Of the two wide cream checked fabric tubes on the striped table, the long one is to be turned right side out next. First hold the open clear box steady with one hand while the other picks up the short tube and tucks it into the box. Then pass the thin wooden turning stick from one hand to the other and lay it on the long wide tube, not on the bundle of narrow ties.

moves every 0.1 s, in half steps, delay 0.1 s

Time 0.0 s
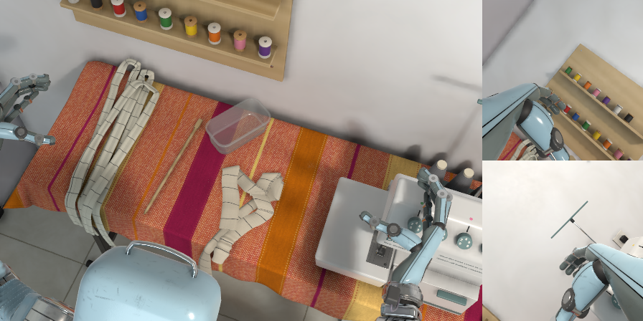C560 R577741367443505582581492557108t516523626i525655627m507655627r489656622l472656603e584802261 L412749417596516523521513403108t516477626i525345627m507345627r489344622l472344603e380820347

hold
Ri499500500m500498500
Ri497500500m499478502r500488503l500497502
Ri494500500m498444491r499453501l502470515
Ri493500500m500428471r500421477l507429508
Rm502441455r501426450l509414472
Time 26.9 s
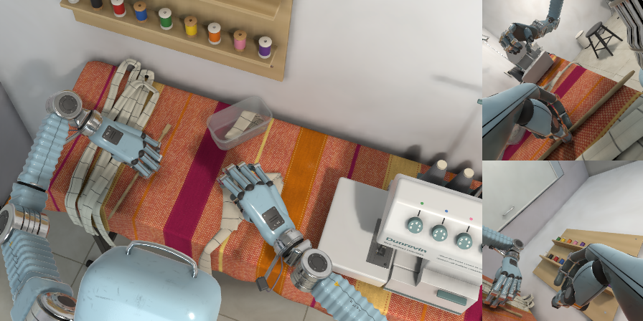C560 R504793395457571556457429556020t516571626i525607628m506607627r489608622l473610606e590793294 L446830428507599512410501543003t516421626i525402627m506401627r489400623l472398606e392802376

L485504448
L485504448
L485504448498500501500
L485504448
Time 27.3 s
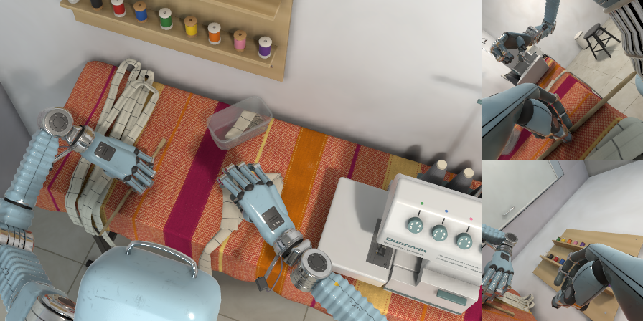C560 R504793395457571556457429556020t516571626i525607628m506607627r489608622l473610606e590793294 L443830417507599513409501542003t516421626i525402627m506401627r489400623l472398606e384806367

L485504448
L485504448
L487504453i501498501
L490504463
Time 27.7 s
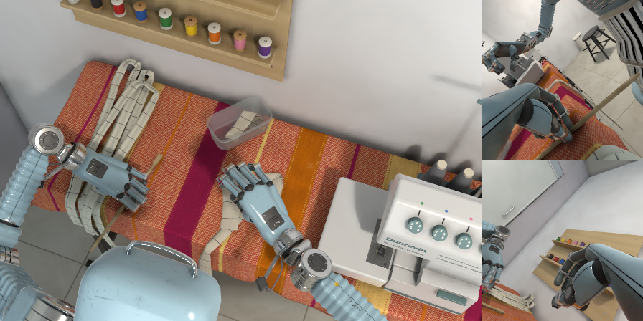C560 R504793395457571556457429556020t516571626i525607628m506607627r489608622l473610606e590793294 L440830406507599513409501542003t516421626i525402627m506401627r489400623l472398606e377808358

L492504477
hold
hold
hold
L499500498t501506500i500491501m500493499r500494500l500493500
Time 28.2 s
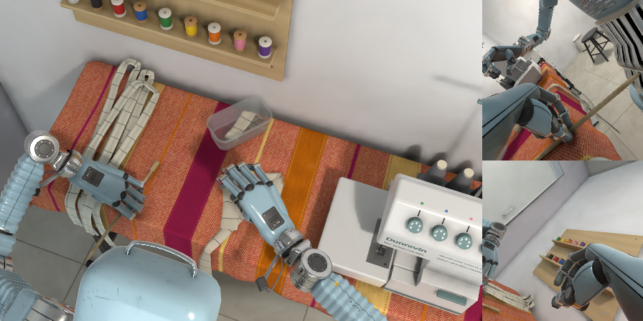C560 R504793395457571556457429556020t516571626i525607628m506607627r489608622l473610606e590793294 L439830402507599512409501542003t516421626i525401627m506401627r489400623l472398606e374809354

L499498498t501508500i500490502m500492500
Li500490501m500494500
L502498499t499503500m500499500
hold
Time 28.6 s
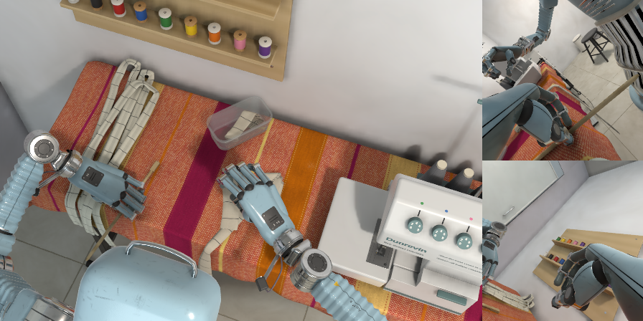C560 R504793395457571556457429556020t516571626i525607628m506607627r489608622l473610606e590793294 L439830402507599512409501542017t517427626i525393628m506394627r489394623l472391606e374809354

L499500498i500501499m500501500
L494500492497502497500i500504499
L488498484492506497500i500504499
L483498477490508498500e487486495
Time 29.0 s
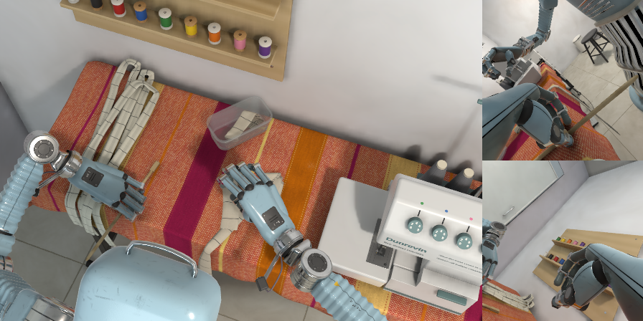C560 R504793395457571556457429556020t516571626i525607628m506607627r489608622l473610606e590793294 L438830401508599511410503543018t516428626i525392627m506394627r489394623l472391606e374809354

L482500475489510496500e480478494
L485504481486508493500i500501500e487488495
L490508487485504491500
L492508493488502492500
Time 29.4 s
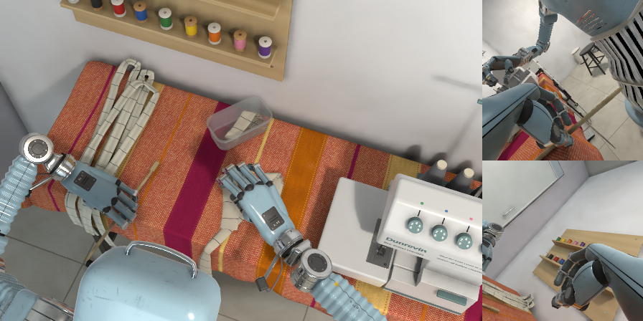C560 R504793395457571556457429556020t516571626i525607628m506607627r489608622l473610606e590793294 L435830396512599502413510548017t516428626i525394627m506395627r489394623l472391606e371806353

L496508495490502493500e497496499
hold
hold
hold
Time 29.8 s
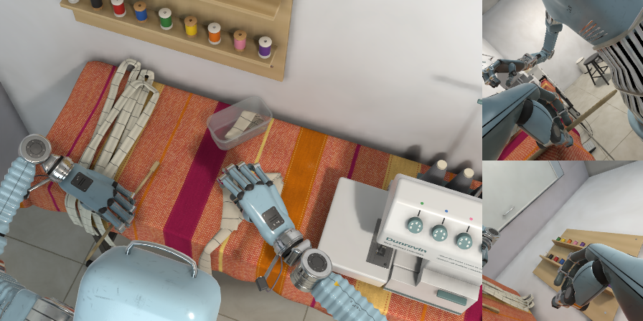C560 R504793395457571556457429556020t516571626i525607628m506607627r489608622l473610606e590793294 L434832395517598494414518548016t516428626i525395627m506395627r489394623l472391606e371806353

Lt500494500i500505500m500505500r500505500l500505500
hold
Li500505500m500505500r500505500l500505500
Lt500501500i500505500m500505500r500505500l500505500
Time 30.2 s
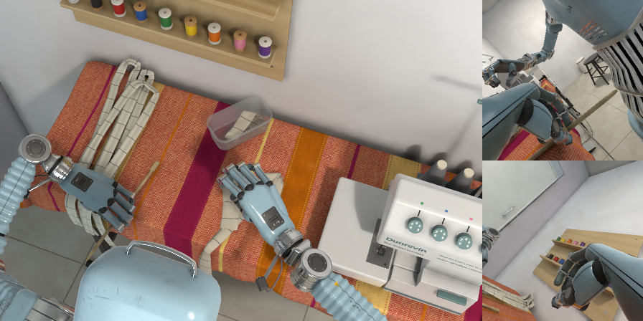C560 R504793395457571556457429556020t516571626i525607628m506607627r489608622l473610606e590793294 L434832395517598494414517548007t516423627i525399627m506399627r489398623l472395606e371806353

Lt500507501i500505500m500505500r500505500l500505500
Lt500505501i499500500m500499500r500505500l500505500
Lt501500500i499500500m500498500
Lt501494498i499504500m500503500r500502500l500503500
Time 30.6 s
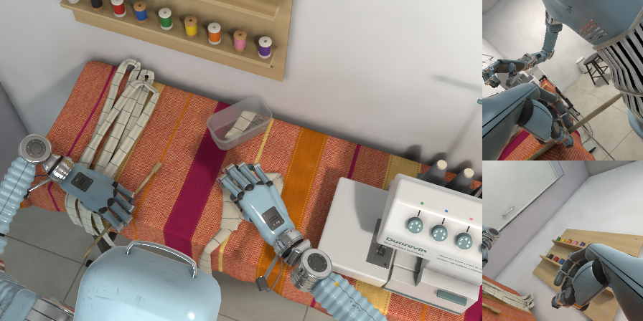C560 R504793395457571556457429556020t516571626i525607628m506607627r489608622l473610606e590793294 L434832395517598494414517548010t516428628i525402627m507401627r489404623l472401606e371806353

hold
Ll501505500
Lt500496499
Li500503499
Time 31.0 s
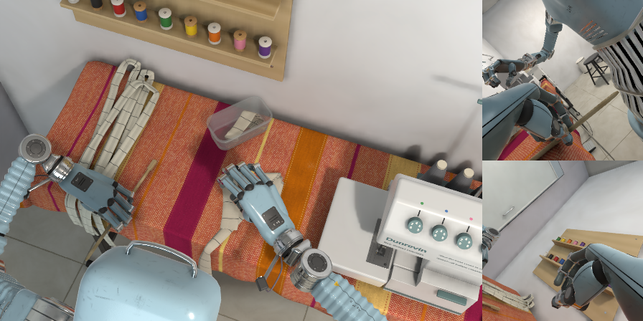C560 R504793395457571556457429556020t516571626i525607628m506607627r489608622l473610606e590793294 L434832395517598494414517548004t517425626i525405628m507404628r489405623l472405606e371806353

hold
hold
L500484500
L503466505
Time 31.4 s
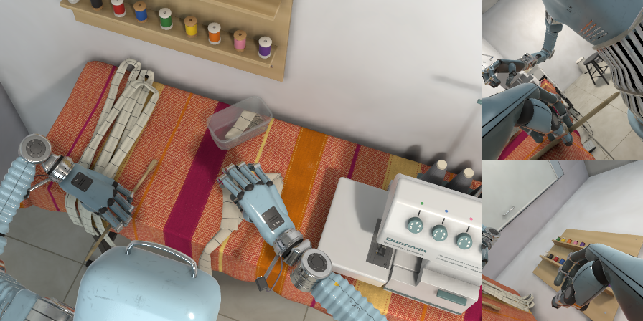C560 R504793395457571556457429556020t516571626i525607628m506607627r489608622l473610606e590793294 L434832395517598494414517548004t516425626i525405628m507404628r489405623l473407606e371806353

L510448517
L522436523499502498500e508466541
L537440518491508491500e518466549
L551454510484514483500e539488550
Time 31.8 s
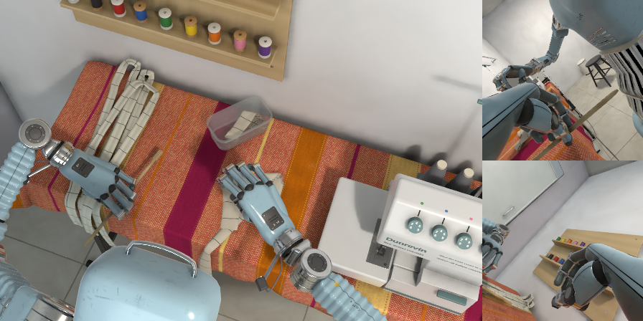C560 R504793395457571556457429556020t516571626i525607628m506607627r489608622l473610606e590793294 L438819398518598493415519550004t516425626i525405628m507404628r489405623l473407606e372801358

L556468503480518481500
R498502501 L557478496479520479500
R491506504 L557482494481520478500
R482510508 L556484492481520478500
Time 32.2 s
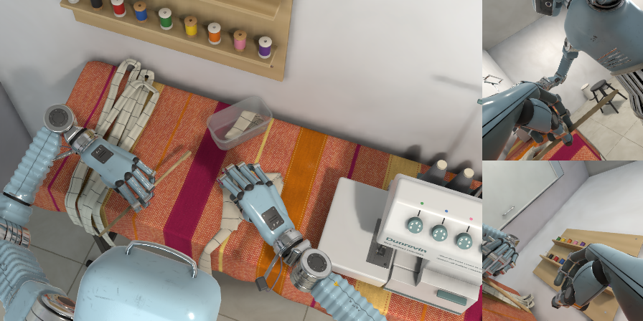C560 R503793396458571556457429556020t516571626i525607628m506607627r489608622l473610606e590793294 L451812398530592475427539557004t516425626i525405628m507404628r489405623l473407606e382802369

R473516513 L556484492479520479500
R467520515 L557484494479520479500
R472516515 L557484494482518480500
R480510509e491508519 L551486492483518482500
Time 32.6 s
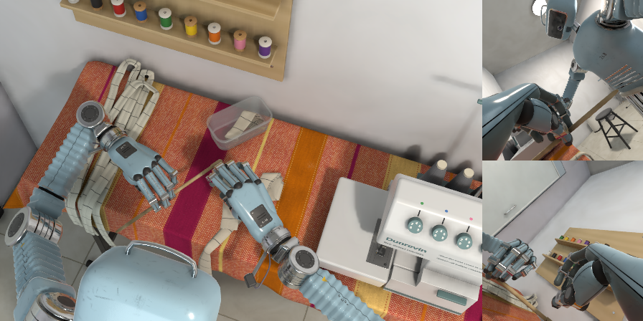C560 R497797399457571556457429556020t516571626i525607628m506607627r489608622l473610606e587798299 L464808395539581455445559559004t516425626i525405628m507404628r489405623l473407606e398807375

R490504502 L537490494487514486500
L524494495491508491500
L512496497
hold
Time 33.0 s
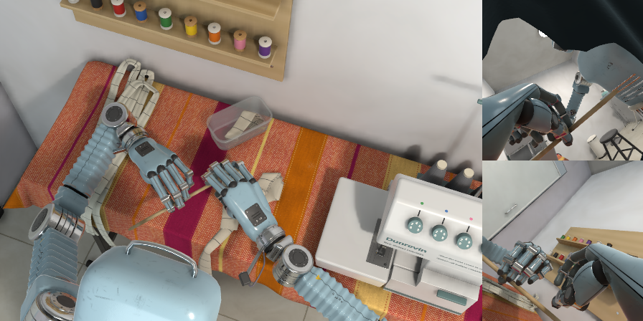C560 R495798400457571556457429556020t516571626i525607628m506607627r489608622l473610606e585799302 L471806394542572445456569558004t516425626i525405628m507404628r489405623l473407606e409809379

L500498500500500500500
hold
R500502500
R496514506499502503500 Li499504498m500502498
R489526514497506503500
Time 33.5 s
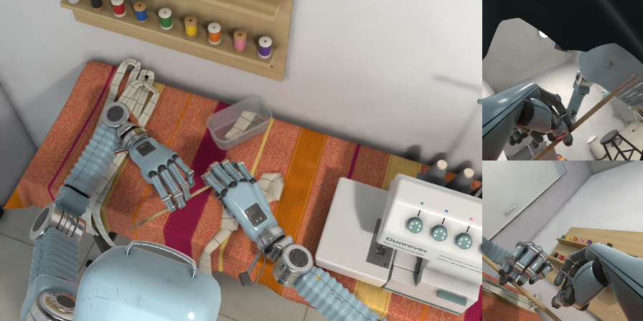C560 R495798400457571556457429556020t516571626i525607628m506607627r489608622l473610606e585799302 L472806394542572445456569557004t516425626i525405628m507404628r489405623l473407606e410809379

R484534518495508504500
R484534518497506503500
R488528517499504503500
R489520514
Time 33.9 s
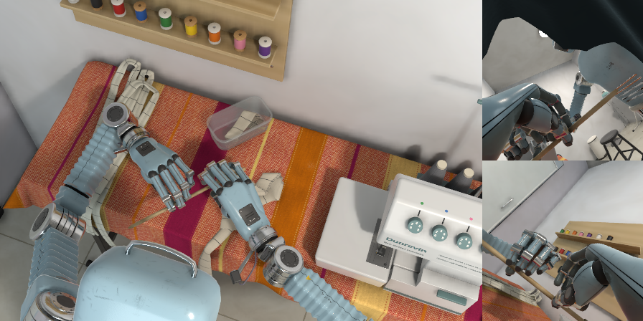C560 R492805403458571557462429560020t516571626i525607628m506607627r489608622l473610606e580807304 L472806394542572445456569557004t516425626i525405627m507404627r489405623l473407606e410809379

R492512506
hold
hold
R502498499t500505501i500495500m500495500r500495500l500495500
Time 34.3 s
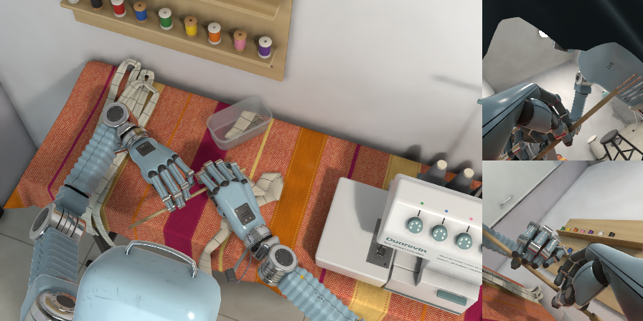C560 R491808405458571557463429560020t516571626i525607628m506607627r489608622l473610606e577811305 L472806394542572445456569558004t516425626i525406627m507404627r489405623l473407606e410809379

Rt500508500
Ri500495500m500495500r500495500l500495500
Rt500503500i500495500m500495500r500495500l500495500
Rt500498500i500495500m501495500r500495500l500495500
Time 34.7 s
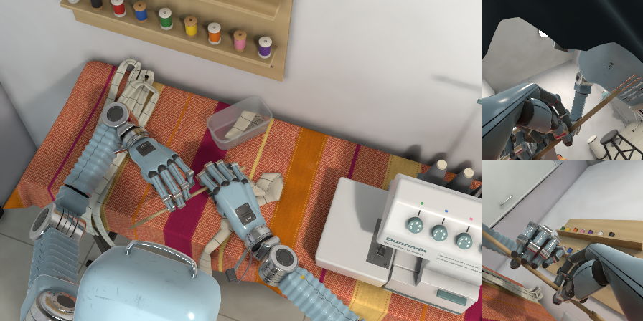C560 R491808405458571557463429560008t516578626i525602628m506602627r489603623l473605606e578811305 L472806394542572445456569557004t516425626i525406627m507404627r489405623l473407606e410809379

Ri500495500m501495500r500495500l500495500
Rt500507498i500495500m500495500r500495500l500495500
Rt500496501i500500499m499500500r500494500l500495500
Rt500497500i500500499m500500499
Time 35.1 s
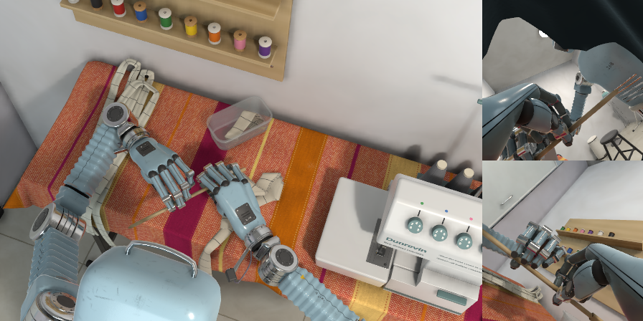C560 R491808405458571557463429560003t516577627i525597628m507596628r489597623l472598606e578811305 L472806394542572445456569557004t516425626i525406627m507404627r489405623l473407606e410809379

Rt500498500r500499500
Ri500499500r500499499
hold
Rr500499500
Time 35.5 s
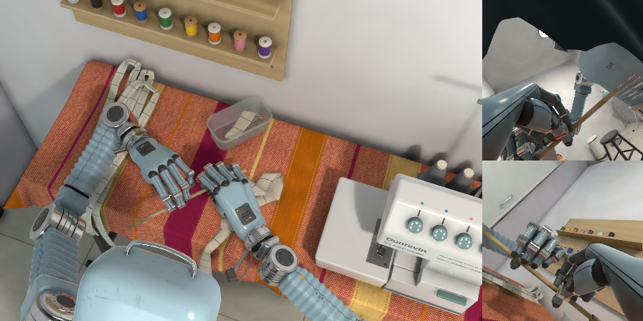C560 R491808405458571557463429560007t516573627i525597627m507596627r489594622l472596606e578811305 L472806394542572445456569557004t516425626i525406627m507404627r489405623l473407606e410809379

hold
R500496500
R500492500
hold
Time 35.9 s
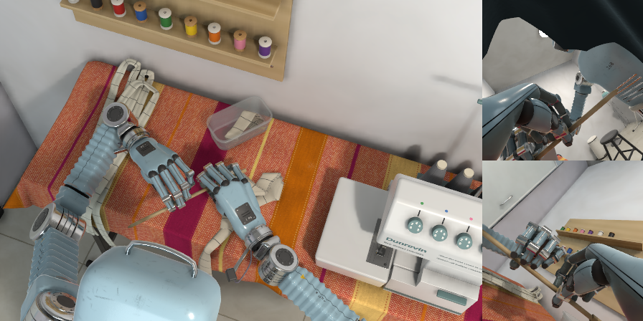C560 R491807405458571557463429560007t516573627i525596627m507596627r489594623l472596606e578810305 L472806394542572445456569557004t516425626i525406627m507404627r489405623l473407606e410809379

hold
R500498500
hold
hold
Rt501502499i500499500
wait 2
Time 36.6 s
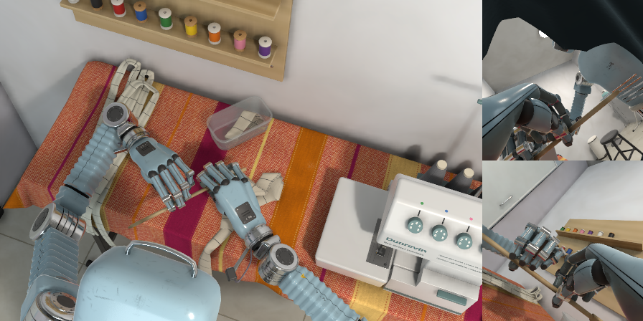C560 R491807406458571557463429560006t516573627i525596627m507596627r489594623l472596606e578810305 L472806394542572445457569558004t516425626i525406627m507404627r489405623l473407606e410809379

Rl500499500 Lt500500501i500501500m500501500
Lt499500500i500501500m500501500
Lt500502499i500498500m500498500r500498500l500498500
Lt500503499i500495500m500495500r500495500l500495500
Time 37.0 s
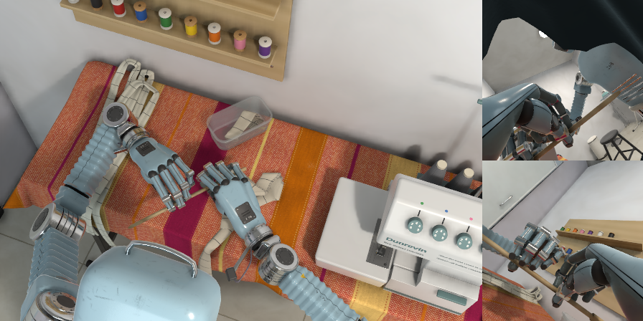C560 R491807406458571557463429560006t516573627i525596627m507596627r489594623l472595606e578810305 L472806394542572445456569558005t516427627i525406627m507404627r489405623l473407606e410809379

Lt501506500i501488500m500487500r500488500l500490500
Lt500507500i500488500m500489500r500488500l499484500
Lt500503500l500486500
Lt500498500
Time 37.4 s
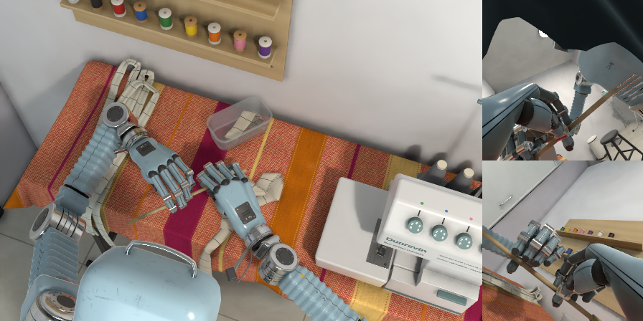C560 R491807406458571557463429560006t517574627i525596627m507596627r489594623l472595606e578810305 L472806394542572445456569557024t516434626i525393627m507392627r489393623l472393607e410809379

Lt500497502
hold
L495494504t500501500
L487480515e492480512
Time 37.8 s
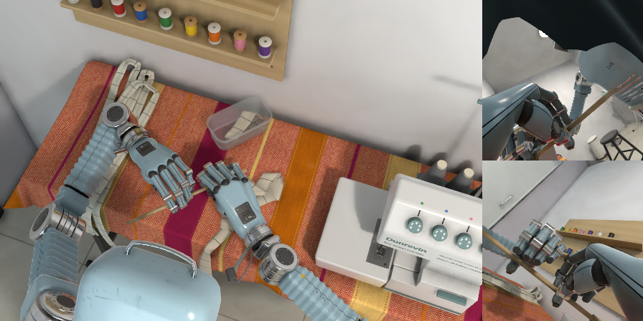C560 R491807405458571557463429560006t517574627i525596627m507596627r489594623l472595606e578810305 L471806394542572445456569557023t516431628i525392627m507391627r489391623l473388607e410809379

L475464527500496500500t500511499i500488500m500488500r500488500l500489499e482464519
L463450539502490499500t500518500i500481501m500482501r500484501l500481500e475458518
L458450537503480497500i500484500m500484500r500485500e460466505
L460464527503472497500r500491499e444488484
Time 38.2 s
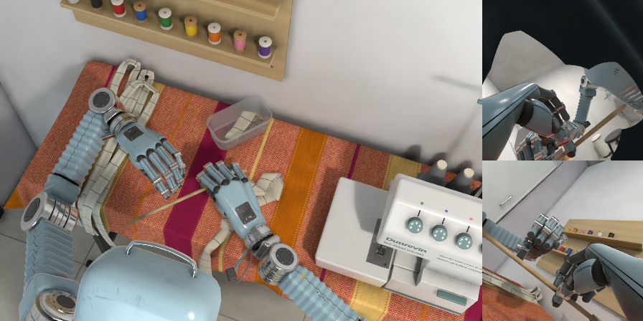C560 R491807405458571557463429560006t517574627i525596627m507596627r489594623l472595606e578810305 L465797401545572448454569555050t516444628i525377628m507377628r489378623l473373607e406802382

R503500501498502501500 L462476518503466497500e436504470
R512504503496508500500 L466482513502464495500e432508463
R525508506492516497500 L467484511502466495500
R535512510488522497500 L467484509503466497500
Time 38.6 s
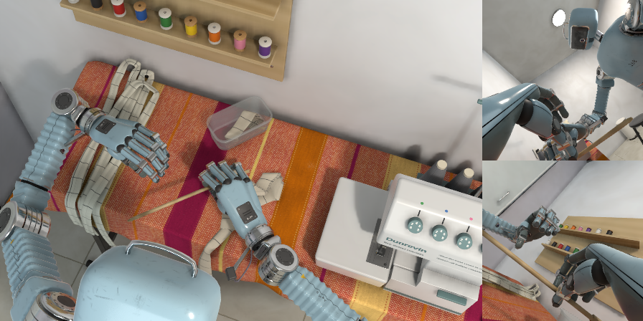C560 R493808406460572557466431564006t517574627i525596627m507596627r489594623l472595606e578810305 L458792406559571463443570543059t516449628i525373627m507373627r489372622l473369607e392801376

R543514513485528496500 L467484511503466497500
R548516513484530494500 L467484511502466495500
R548516513484530494500e507486510 L467486511502466495500e464522451
R549516515484530494500 L467484511502464495500e470526450
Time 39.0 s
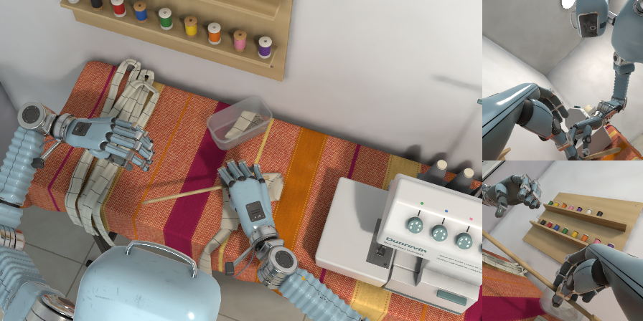C560 R504811409475580555478440577006t517574627i525596627m507596627r489594623l472595606e580808305 L451788409569570482435571528059t516449628i525373627m507373627r489372622l473369607e380802366

R550516517484532494500 L470484512502464495500e468518449
R550516517483532492500 L470484512502466495500e466510450
R548518518481530493500 L470486512505468496500
R548516518482530495500 L471486509505468496500
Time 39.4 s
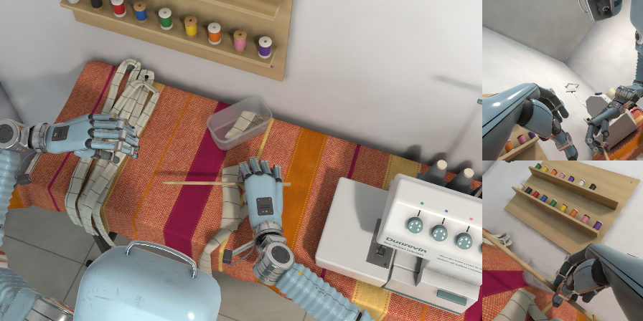C560 R516816413491587548496452587006t517574627i525596627m507596627r489594623l472595606e580806308 L444785413573568503432573511059t516449628i525373627m507373627r489372622l473369607e373806355

R548514518484530494500 L477488506503474497500
R545514517484528494500 L485492505501482497500
R537512514487524495500 L493496503499490498500
R527508510489516496500
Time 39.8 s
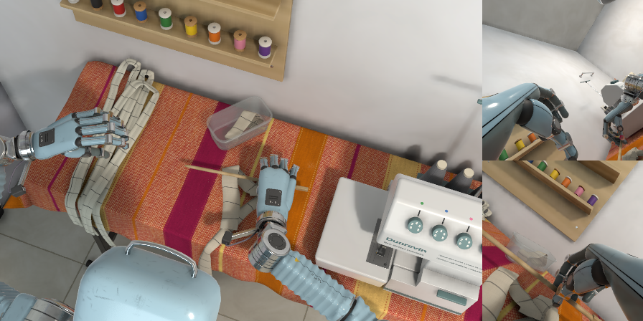C560 R526819416504593537514463592006t517574627i525596627m507596627r489594623l472595606e577805315 L439782415573566517433574500059t516449628i525373627m507373627r489372622l473369607e368808346

R514504507495508498500
R505500502499504498500t499501499 L500500500502500499500
hold
hold
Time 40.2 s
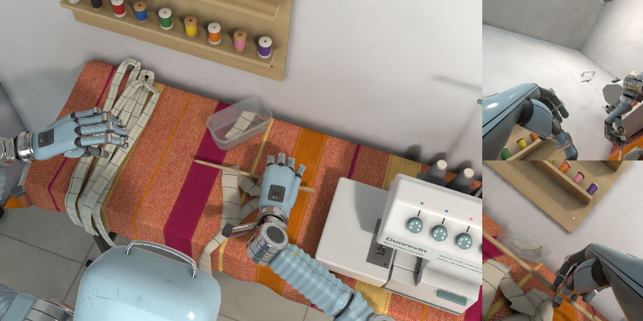C560 R529820417507594533519466592006t516574626i525596627m507596627r489594623l472595606e576805317 L439782416573566518433574500059t516449628i525373627m507373627r489372622l473369607e368809345

Rt500502500
R500502500498500501500t501507498i499496498m500498499r500498499
R501506502493498503500t501513496i498491497m499496499r500497499
R503510505489496505500t502517493i498489495m499494498
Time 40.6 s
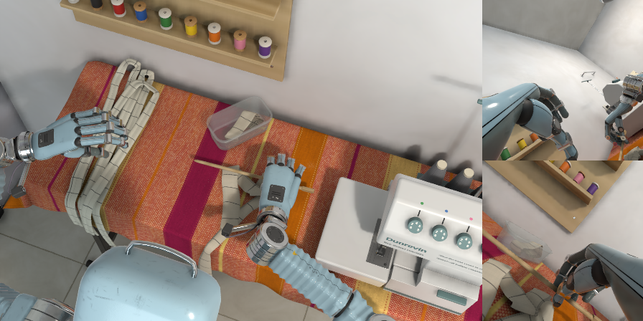C560 R529821417507594532519467593004t516575626i525596627m507596626r489594623l472595606e576805318 L439782416573566518433574500059t516449628i525373627m507373627r489372622l473369607e368809345

R504510505489496505500i498489496r500497499
R504512505488496503500e508480507
R504512505486496504500t501512496i498489496r500496499
R503512503486496504500i498493498
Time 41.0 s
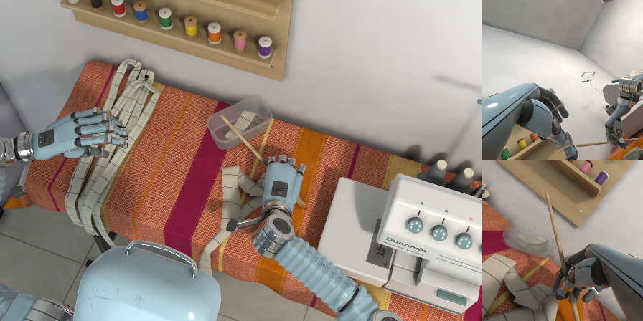C560 R530824418503597523517477596000t517584621i524592625m506592625r489591622l472595606e577802319 L439782416573566518433574500059t516449628i525373627m507373627r489372622l473369607e368809345

R503512503486498504500
R504512505487498506500
R503512505487496506500r500501500
R502510504489496505500
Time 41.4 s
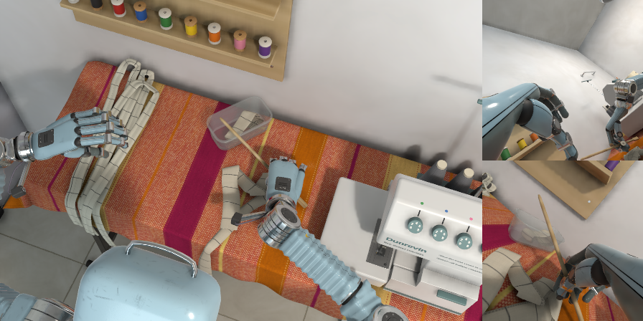C560 R530827418498599513515488598000t516584622i523593626m506592625r489590622l472595606e578799320 L439782416573566518433574500059t516449628i525373627m507373627r489372622l473369607e368809345

R502508504491496504500r499500500
R503506503493498503500t501505500i500495498m500501500r500501500l500502500
Rt500499503i501503500m500507501r500508501l500508500
Rt500488505i501513501m500510502r500516501l500514500
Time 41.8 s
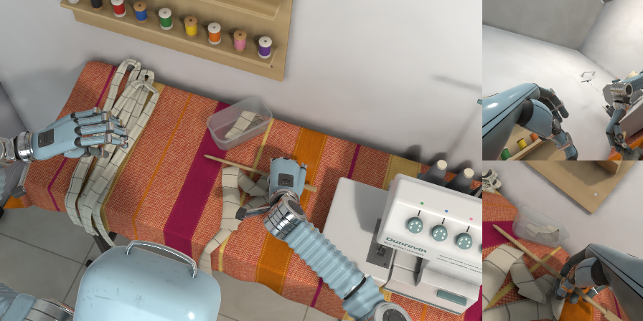C560 R531829419495600506513495599000t516584622i524593626m506593625r489592622l472596606e578797322 L439782416573566518433574500059t516449628i525373627m507373627r489372622l473369607e368809345

Rt500485503i501515501m500510501r500515501l499515500
Rt500487502m501511501r500511500l500510500
Rt500494500
hold
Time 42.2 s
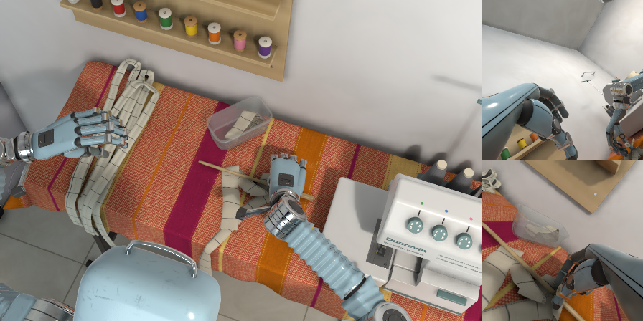C560 R531829419495600506513494599021t516570627i525608627m506606627r489609623l472612607e578797322 L439782416573566518433574500059t516449628i525373627m507373627r489372622l473369607e368809345

Ri500501500
Rt500499499
hold
Rt500500499
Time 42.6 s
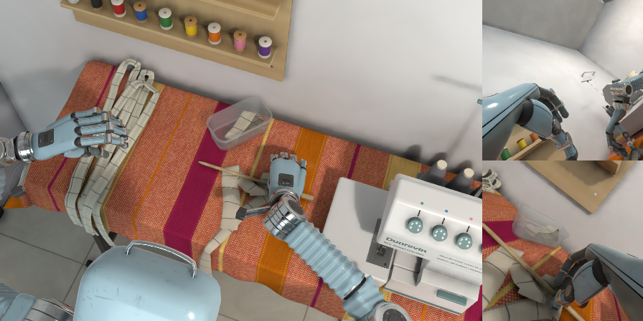C560 R531829419495600506513494599024t516568628i525609627m507609627r489610623l472613607e578797322 L439782416573566518433574500059t516449628i525373627m507373627r489372622l473369607e368809345

hold
hold
R499496498
R499482498
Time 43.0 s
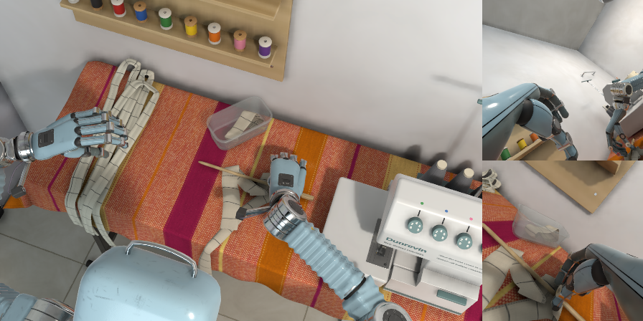C560 R531829419495600506513494599024t516569627i525609627m507609627r489610623l472613607e578797322 L439782416573566518433574500059t516449628i525373627m507373627r489372622l473369607e368809345

R500464500t500495500i500506500m500506500r500506500l500506500
R500448496503498503500t500483501i500518500m500518500r500515500l501514499
R502440490509494505500t500483501r500515500
R506444484518490510500i500511500r500511499l501509499
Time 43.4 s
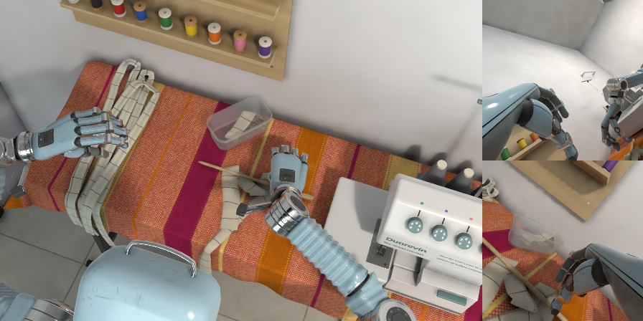C560 R530820418494599508512492599046t516559627i525621627m507621628r489620623l472623606e579795322 L439782416573566518433574500059t516449628i525373627m507373627r489372622l473369607e368809345

R508452479526488512500l500506500
R508460474527488516500e530502431
R505464473527486516500r500501500e526502428
R506464475529486515500e520508429
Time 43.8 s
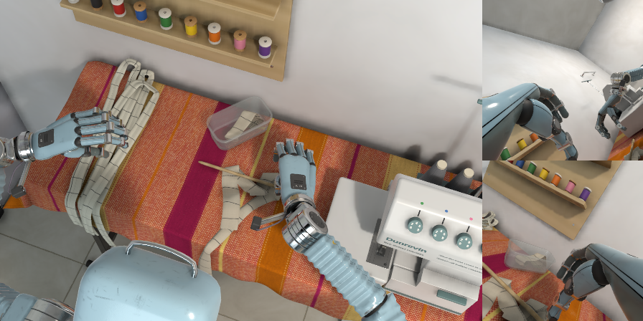C560 R532809414483595526505475597060t516551628i525627627m507627627r489627622l473630606e585793311 L439782416573566518433574500059t516449628i525373627m507373627r489372622l473369607e368809345

R506464475530486517500e515512432
R506466475530486517500
R508468474529486515500
R507468477527486516500
